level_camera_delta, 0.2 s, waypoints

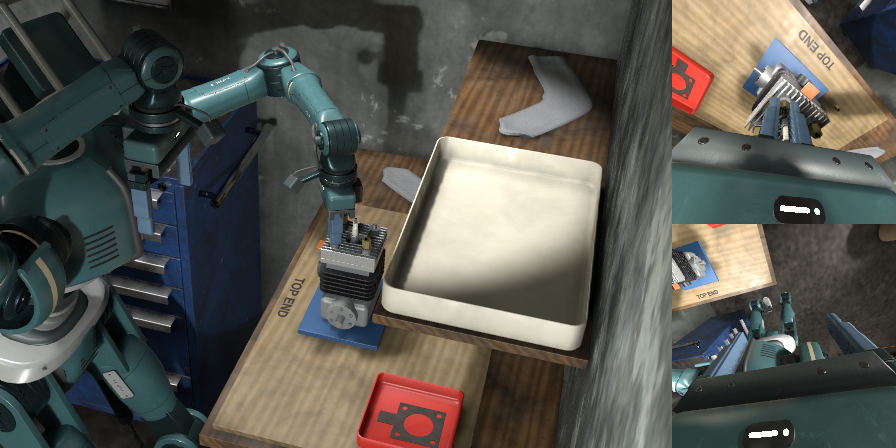R -208 713 1006, 0 100 0, -29 0 -96, 110. L 29 1021 1342, 0 100 -1, -19 1 98, 13. Base. Camera 1240, 2 60 80, 100 -3 0

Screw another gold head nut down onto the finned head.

R500500500 L500500501500596498487 B500500500
